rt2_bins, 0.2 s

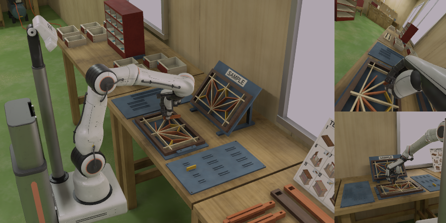R 511 253 70, -5 10 -99, 6 99 9, 0, tips 21 57 176, 33 78 178, 10 78 178, -14 61 80, -31 59 72. Base. Camera -160 -1535 1233, 30 80 -51, 93 -36 -2

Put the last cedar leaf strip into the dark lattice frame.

0 113 147 126 128 128 180 255 128 128 128 128 128 128 128 128 128 128 128 128 128 128 128 128 128 128
